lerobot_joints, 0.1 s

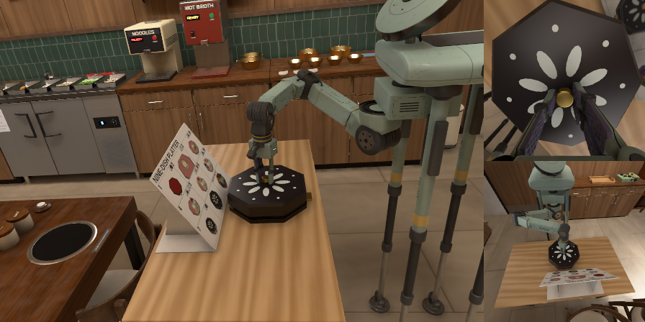R joints 55 108 -78 121 -68 91 7, 612 62 97, 0 -1 -100, 87 -49 0, 28. Torso joints 589. Base. Camera 527 1132 731, 13 -88 -46, -99 -10 -10
{"j1.pos": 54.9, "j2.pos": 108.4, "j3.pos": -77.9, "j4.pos": 121.2, "j5.pos": -68.2, "j6.pos": 91.1, "j7.pos": 7.5, "grip.pos": 24, "t1.pos": 588.6, "forward.pos": 0.0, "left.pos": 0.0, "turn_left.pos": 0.0}

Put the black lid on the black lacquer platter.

{"j1.pos": 55.0, "j2.pos": 108.0, "j3.pos": -78.5, "j4.pos": 121.6, "j5.pos": -68.7, "j6.pos": 90.6, "j7.pos": 7.6, "grip.pos": 0, "t1.pos": 588.7, "forward.pos": 0.0, "left.pos": 0.0, "turn_left.pos": 0.0}
